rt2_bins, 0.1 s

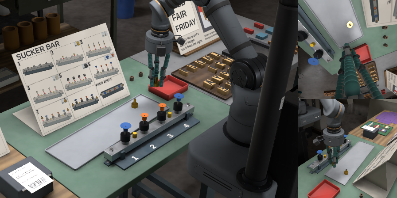R 567 -182 111, 1 0 -100, 96 30 1, 24. Camera -469 1064 1046, 55 -64 -53, -74 -67 5

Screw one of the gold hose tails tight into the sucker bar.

0 115 124 130 129 127 142 225
